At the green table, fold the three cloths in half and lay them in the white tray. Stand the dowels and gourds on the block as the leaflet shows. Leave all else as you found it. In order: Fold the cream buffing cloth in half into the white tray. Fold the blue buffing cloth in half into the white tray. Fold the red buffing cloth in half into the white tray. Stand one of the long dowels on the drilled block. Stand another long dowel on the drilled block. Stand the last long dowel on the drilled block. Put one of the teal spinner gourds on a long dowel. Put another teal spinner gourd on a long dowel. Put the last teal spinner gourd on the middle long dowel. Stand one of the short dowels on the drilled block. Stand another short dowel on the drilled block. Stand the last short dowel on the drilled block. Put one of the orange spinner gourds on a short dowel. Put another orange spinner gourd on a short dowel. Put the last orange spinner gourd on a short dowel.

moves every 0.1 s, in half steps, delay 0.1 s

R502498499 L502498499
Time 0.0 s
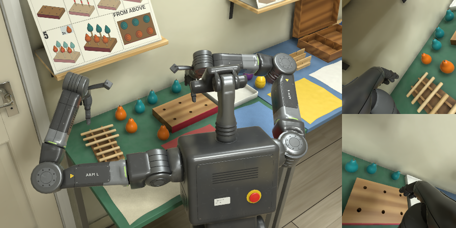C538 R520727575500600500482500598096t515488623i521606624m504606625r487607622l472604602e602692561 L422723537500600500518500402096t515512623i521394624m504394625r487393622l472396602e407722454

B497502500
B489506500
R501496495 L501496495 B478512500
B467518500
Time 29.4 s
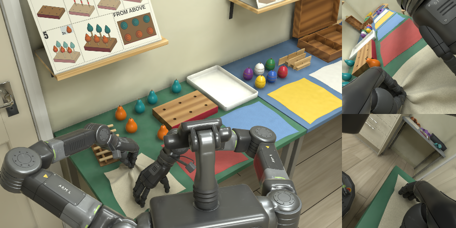C538 R484766471498600499418498443091t515494624i521599625m504599625r487600621l472599605e578732503 L461761505500600500418501443000t517455621i522449626m505458623r488453622l472413610e398690432

hold
hold
Rt500504500i500493501m500495500r500493500l500498501
Rt500509500i500487501m500489500r500488500l501493503
Rt500510500i500487500m500488500r500487500l501492503
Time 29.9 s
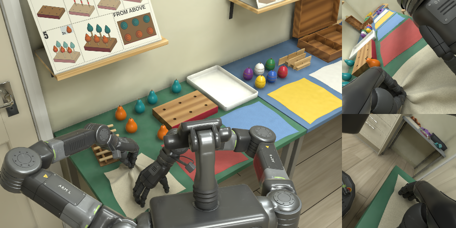C538 R484766471499600499418499443088t515494625i521596626m504599625r487597621l472599605e578732503 L461761505500600500418500443000t517455621i522449626m505458623r488453622l472413610e398690432

Rt500512500i500490500m500488500r500487500l501492503
Rt500499500i500490500m500502500r500487500l500491502
Rt500501500m500499500r500494501l500490501
Rt501518501i500493500m500495500r500502500l500497500
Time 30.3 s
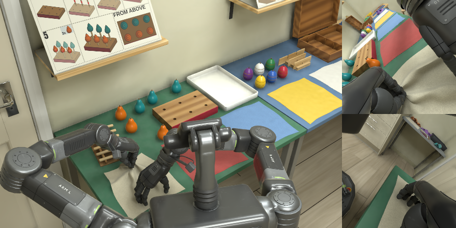C538 R484766471499600499418498443076t515498624i521585626m504593625r487580621l473587609e578732503 L461761505500600500418500443000t517455621i522449626m505458623r488453622l472413610e398690432

Rt502534499i500486499m500490500
Rt503546494i499480497m500487499
Rt503544493i499480497m500488499r500499500l500498500
Rt503541489i500483496m500487498r500492500l500492500
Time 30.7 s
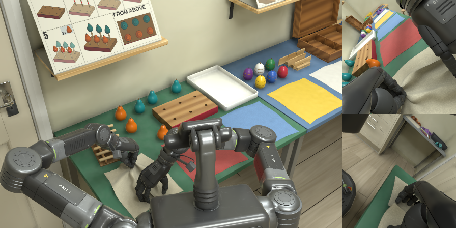C538 R485765472500600500417500444042t515519625i520569624m504582625r487584621l473586609e578732503 L462761505500600500418500443000t517455621i522449626m505458623r488453622l472413610e398690432

Rt502525490i500485496m500484498r500487500l500487500 Lt503473485
Rt500504498i500490498m500487499r500483500l500484500
Rt499494503i500495500m500491500r500487500l500487500
Rt499491504i500497501m500496501r500490500l500491500
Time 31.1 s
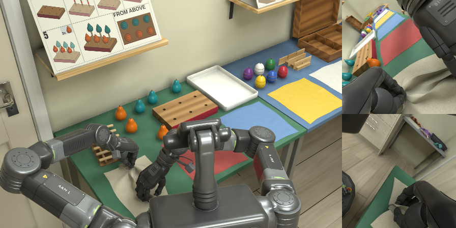C538 R484766471499600499418498443005t517544618i520559623m504569623r487569622l473570609e578732503 L461761505500600500418501443000t516454621i522449626m505460621r488453622l472413610e398690431

Rt499490504i500498501r500494500l500494500
Rt499492503m500499501r500495500l500495500
Rt499494503i500499501
Rt500495502r500497500
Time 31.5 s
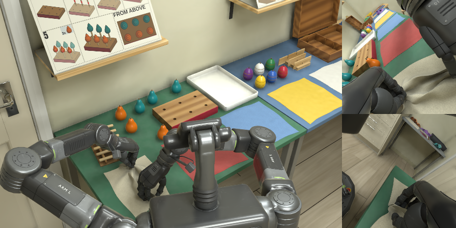C538 R484766471498600499418498443013t516534622i520559624m504566624r487560622l472562609e578732503 L461761505500600500418501443000t516454621i522449626m505460621r488453622l472413610e398690432

Rl500498500
Rm500498500r500497500l500497500
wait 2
Rt499496501
hold
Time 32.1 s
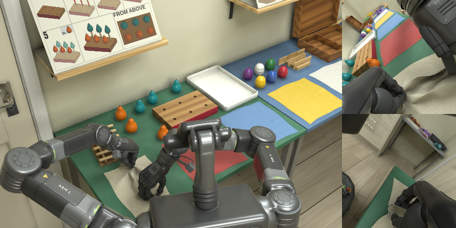C538 R484766471498600499418498444012t516534623i520558625m504564624r487556622l472558609e578732503 L461761505500600500418501443000t516454621i522449626m505460621r488453622l472413610e398690432

hold
Rt500504499i500495499m500498500
Rt501516494i500488496m500495498
Rt503529487i499482492m500491497
Rt504528486i499480492m500491497r500499500l500499500
Ri499481492r500498500l500498500
Rt504526487i501480492m501493498
